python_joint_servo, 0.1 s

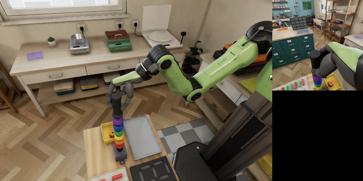R joints 44 4 99 -94 53, 681 -169 399, 38 43 -82, 74 -67 0, 24, tips 15 27 124, 24 66 125, 6 66 125, -10 43 56. Torso joints 816. Base. Camera 772 172 815, -31 -65 -69, -92 38 5
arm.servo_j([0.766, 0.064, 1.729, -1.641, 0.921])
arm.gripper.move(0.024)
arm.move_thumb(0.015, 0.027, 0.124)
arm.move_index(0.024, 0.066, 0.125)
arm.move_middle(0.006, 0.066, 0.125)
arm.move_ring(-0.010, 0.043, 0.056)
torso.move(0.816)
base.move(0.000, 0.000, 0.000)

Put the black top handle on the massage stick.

arm.servo_j([0.759, 0.065, 1.729, -1.635, 0.922])
arm.gripper.move(0.009)
arm.move_thumb(0.017, 0.040, 0.121)
arm.move_index(0.023, 0.060, 0.123)
arm.move_middle(0.006, 0.060, 0.123)
arm.move_ring(-0.010, 0.042, 0.057)
